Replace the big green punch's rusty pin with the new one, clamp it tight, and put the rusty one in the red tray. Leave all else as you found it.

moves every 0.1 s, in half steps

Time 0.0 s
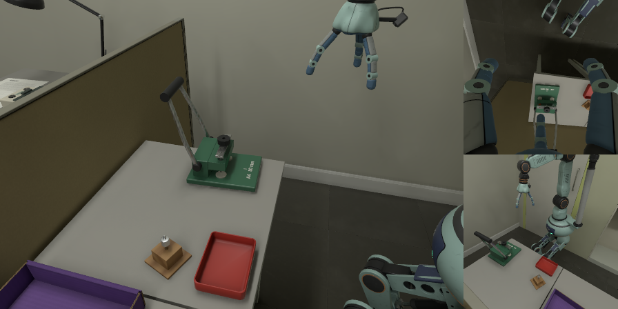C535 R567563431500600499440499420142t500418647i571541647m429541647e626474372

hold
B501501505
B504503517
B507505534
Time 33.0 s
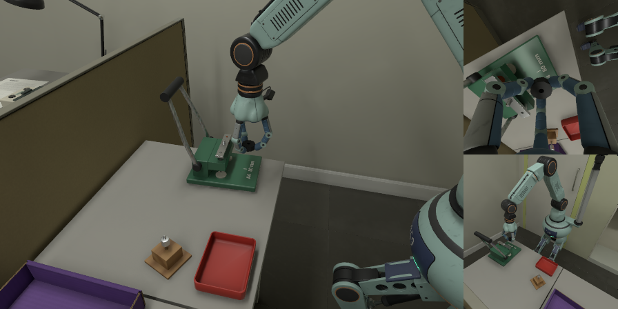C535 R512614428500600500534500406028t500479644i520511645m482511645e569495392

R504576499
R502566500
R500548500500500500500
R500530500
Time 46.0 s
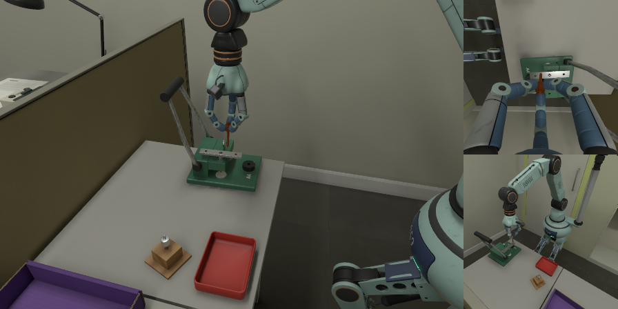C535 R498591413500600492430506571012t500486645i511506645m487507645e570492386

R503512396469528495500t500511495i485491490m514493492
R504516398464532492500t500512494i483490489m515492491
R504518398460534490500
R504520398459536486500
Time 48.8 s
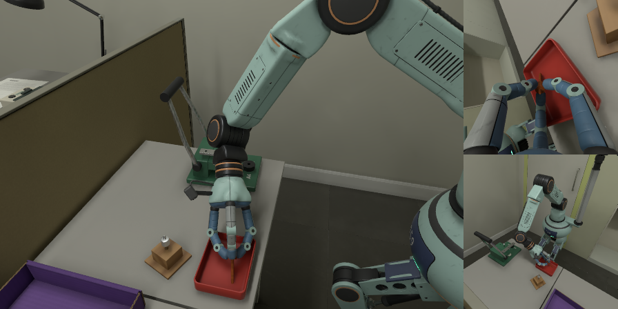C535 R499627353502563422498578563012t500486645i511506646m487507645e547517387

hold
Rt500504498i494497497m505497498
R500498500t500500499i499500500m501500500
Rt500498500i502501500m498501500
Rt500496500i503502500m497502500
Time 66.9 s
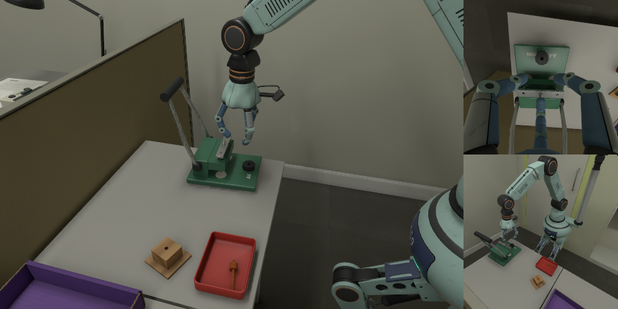C535 R506605429500600500438499422050t500467647i528516646m472516646e570494391

R529532493500384500500
R522546496502390498500
R514556498502404498500
R506554497500442500500
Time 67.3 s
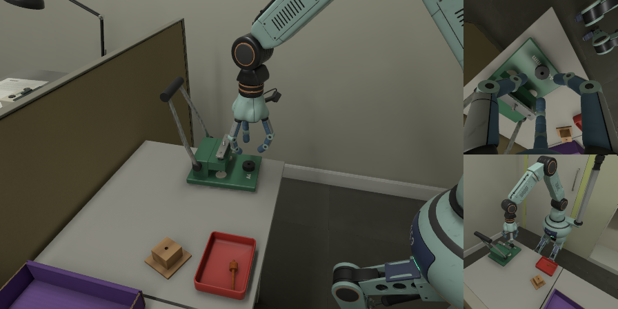C535 R512614428500600500523500403050t500467647i528516646m472516646e569496392

R502542500500480500500
R500522500500496500500
hold
hold
hold
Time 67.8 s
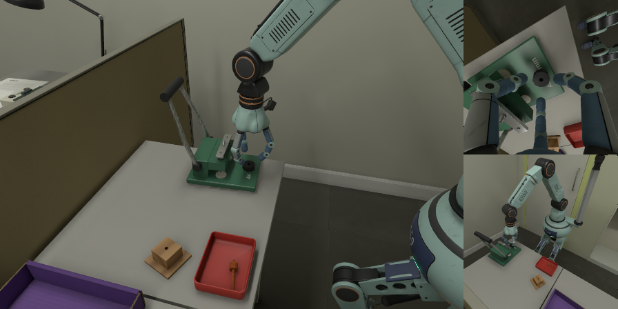C535 R512620427500600500532500405050t500467647i528516646m472516646e566498394

R500510500
R500518500
R500526498
R502528498
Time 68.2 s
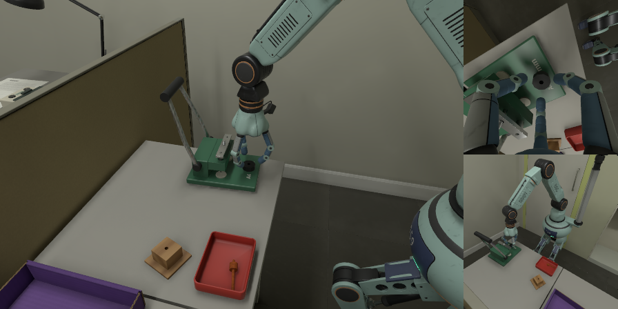C535 R512623427500600500532500405050t500467647i528516646m472516646e565500394

R502528500
R500524500t500506500i495497500m505497500
R500516500t500512500i490494500m510494500
R500510500t500507500i495497500m505497500
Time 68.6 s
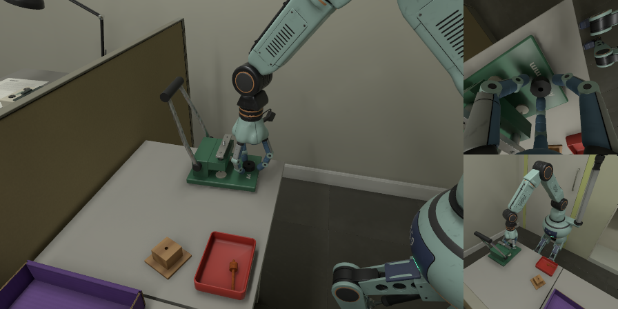C535 R512629427500600500532500405040t500472647i524514647m476514647e563502395

Rt500510496i488493495m512493495
Rt500522489i473485484m527485484
Rt500532481i462478470m538478470
Rt500533480i461478468m539477468
Rm539478468
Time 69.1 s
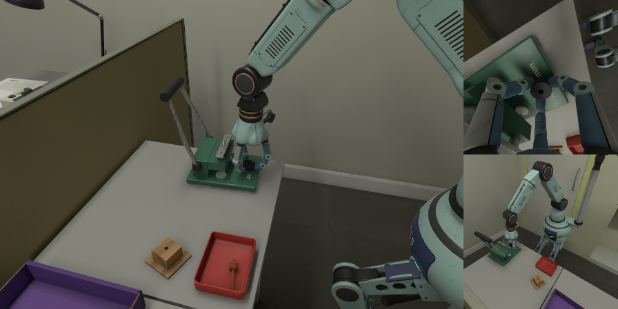C535 R512629427500600500532500405028t500479645i519511645m481511645e562503396

Rt500531480i461478468
R500496500
R500482500
R500462500
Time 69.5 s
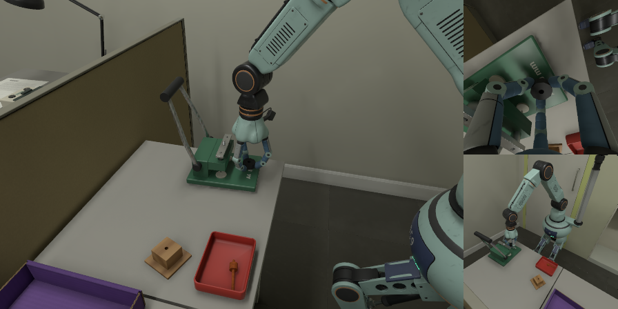C535 R512627427500600500532500405027t500480645i519511645m481511645e563502395

R500436500500496500500
R498416500500490500500
R492414503500478500500
R483424505500464500500
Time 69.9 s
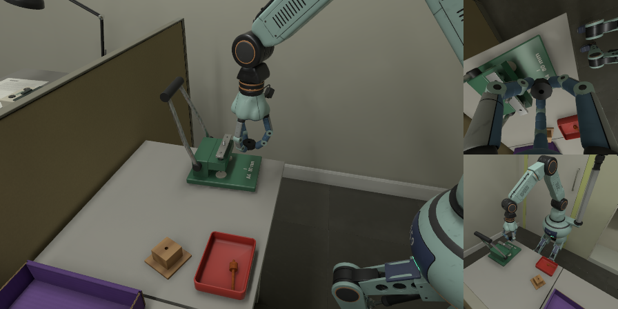C535 R512612427500600500540500408027t500480645i520511645m481511645e570494391

R465444508500458500500
R451464510500458498500
R441486514500460498500
R437502514500464500500
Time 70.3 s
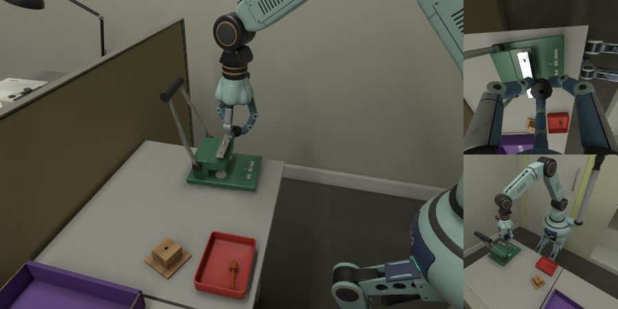C535 R500603430500600500569500427027t500480645i520511645m481511645e567496392

R453514510500474502500
R476520504500486502500
R492514501t500530482i460479468
hold
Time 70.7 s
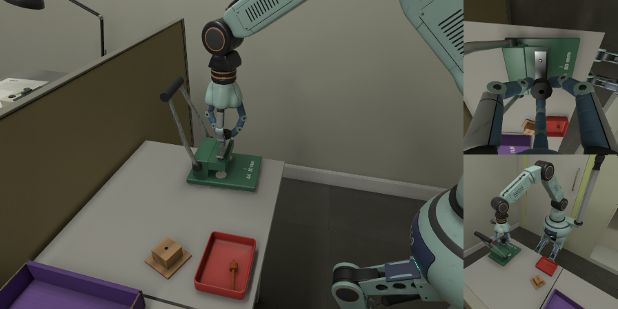C535 R496606431500600500575500434027t500480645i519511645m481511645e563501394

R500502500
hold
hold
R498502500
R498504500
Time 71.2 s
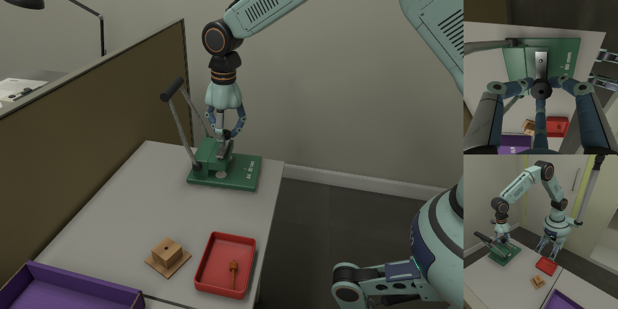C535 R495606431499600500575500434027t500480645i519511645m480511645e562502394

R498508500
R500510500i461478467m540479467
R500512500
R500512500
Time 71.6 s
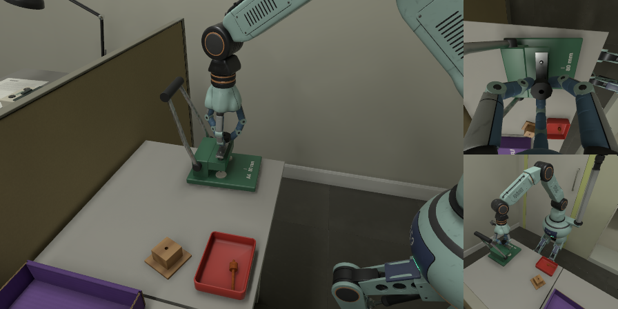C535 R495609431500600500575500434027t500480645i519511645m481511645e562503394

R500510500
R500506500
hold
R502502500
hold
Ri460480468
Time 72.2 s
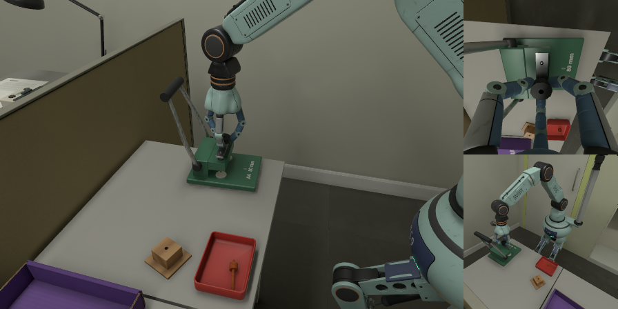C535 R495610431499600500575500434027t500479645i519511645m481511645e561503394

R502502500500508500500
R502502500500548500500
R502502500500594500500
R504502497500616500500
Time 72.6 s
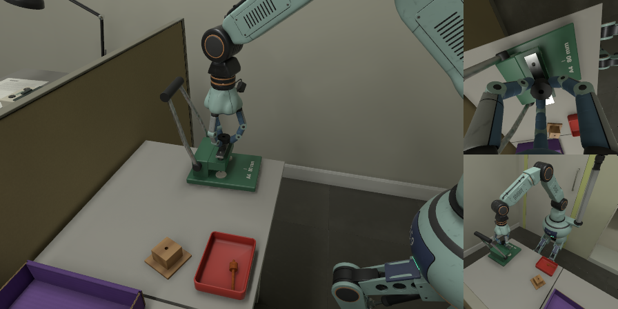C535 R495610431500600500538500407027t500479645i519511645m481511645e561503394

R504502497500620500500
R504502497500622500500
R502502498500622500500
R502502498498620500500
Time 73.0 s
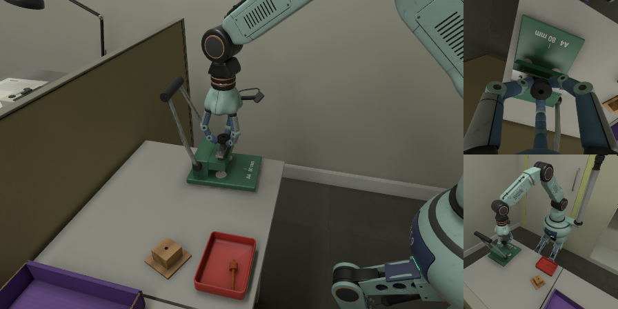C535 R495610431500600500452500412027t500479645i519511645m481511645e561503394

R502502498498622502500
R502502498500622500500
R502502498500622500500
R500502498500622500500
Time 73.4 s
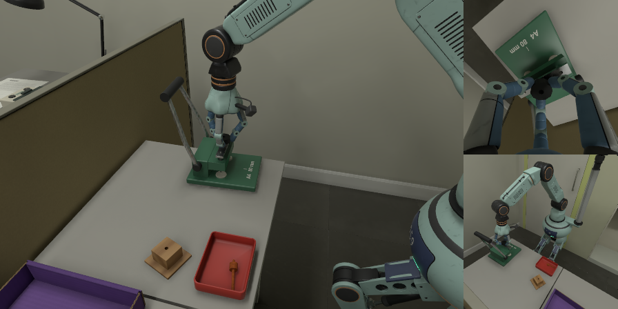C535 R495610431500600500401500483027t500480645i519511645m481511645e561503394

R500502498500620500500
R500502498498622502500
R500502500498622502500
R500502500500620500500
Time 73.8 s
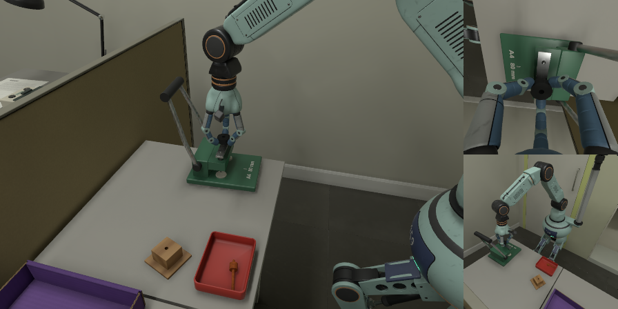C535 R495610431499600500426500567027t500480645i519511645m481512645e561503394

R500502500500620500500
R500502500500620500500
R502502500498620500500
R502502500500620502500i459480467m540479467
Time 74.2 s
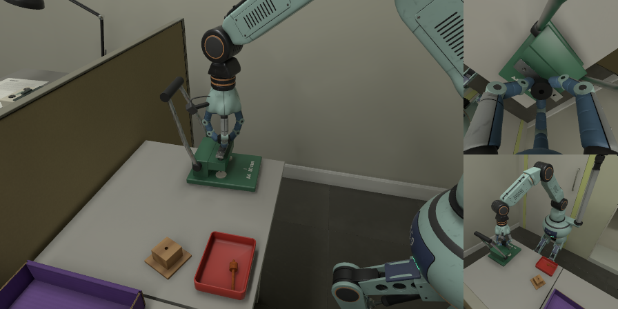C535 R495610431500600500505500600027t500480645i520511645m481512645e561503394

R502502502500622502500
R502502502500622500500
R502504502498620500500
R504504501498620500500
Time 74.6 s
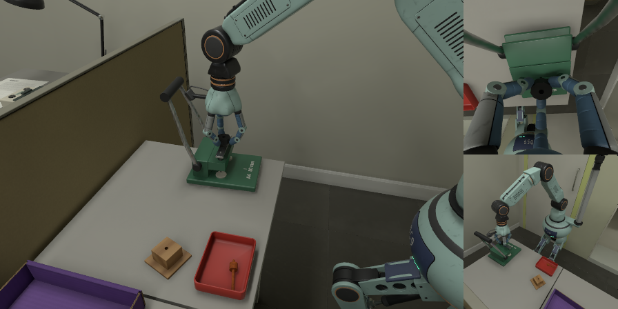C535 R495610431499600500581501559027t500479645i520511645m481512645e561503394

R504502499500622500500
R504504499500622500500
R504504499500614500500t500523487i467484477m532483478
R504502499500578500500t500508497i487494495m512494495
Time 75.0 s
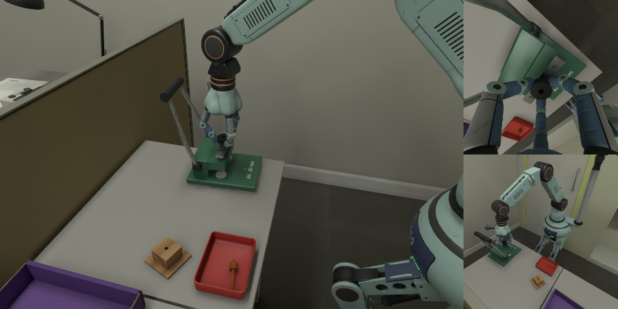C535 R495610431500600500598500478028t500479645i520511645m481511645e561503394

Rt500499500i501500500m500501500
R504504499500464500500t500498500i502502500m498502500
R502504500500410500500t500497500i503503500m496503500
R502502500500384498500t500495500i505504500m495503500
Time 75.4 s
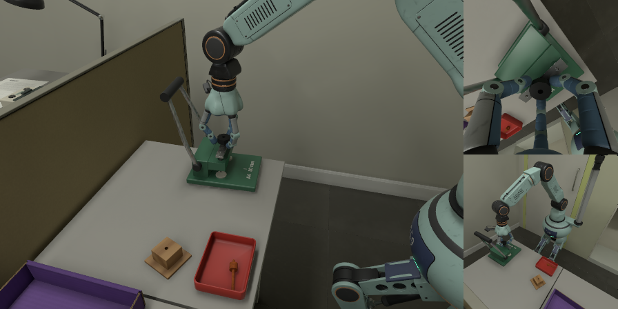C535 R495610431500600500599500514036t500474646i523512645m478514645e561503394

R500498500500378498500t500494500i504503501m495502501
R500498500500380500500t500495501
R500500500500380500500t500498501m498501501
R500498500500380500500
